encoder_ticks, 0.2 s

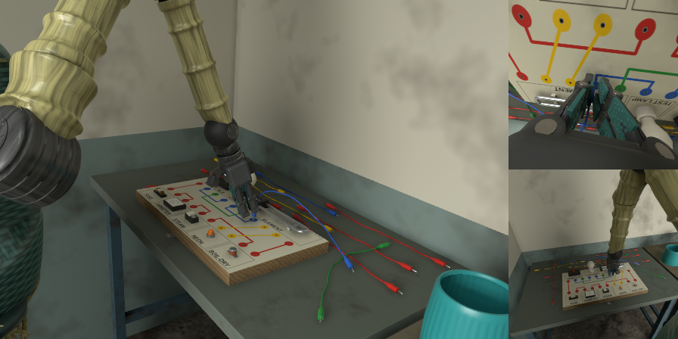R joints 143 -10 -7 127 12 0 26, 645 -277 75, 29 -21 -94, 58 81 0, 11. Torso joints 579. Base. Camera -309 -840 566, 82 47 -33, 51 -86 5
3671,1929,1966,3495,2185,2052,2342,11,579,0,0,2048

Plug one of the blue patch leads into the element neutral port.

3676,1932,1966,3493,2183,2041,2340,5,578,0,0,2048
